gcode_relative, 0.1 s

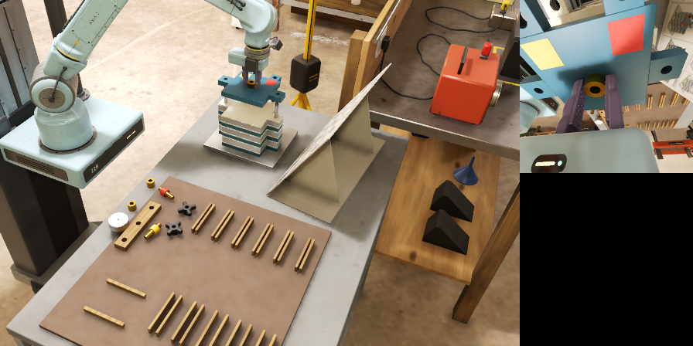R 555 245 219, 0 0 -100, 100 -1 0, 25. Base. Camera 1027 -869 962, -28 69 -66, 91 40 4

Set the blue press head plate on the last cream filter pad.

G91 G1 X0.2 Y0.4 Z-2.3 A0.0 B0.0 C0.0 S0.0
